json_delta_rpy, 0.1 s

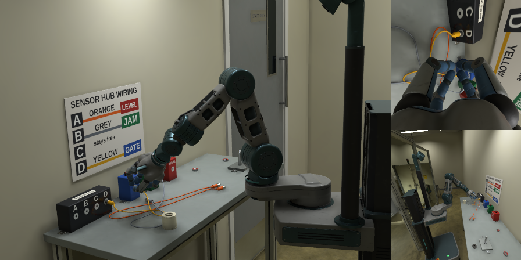R 658 65 112, 65 -33 -69, 12 -85 51, 13, tips 0 -16 158, 16 0 158, 0 16 157, -16 0 157. Base. Camera 35 1632 683, 24 -94 -22, -97 -24 -4

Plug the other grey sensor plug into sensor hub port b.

{"arm": {"position": {"x": -9.6, "y": -23.1, "z": -0.9}, "rotation": {"roll": 0.1, "pitch": 0.1, "yaw": -0.9}, "middle": {"middle_x": 0.0, "middle_y": -1.2, "middle_z": 0.0}}}
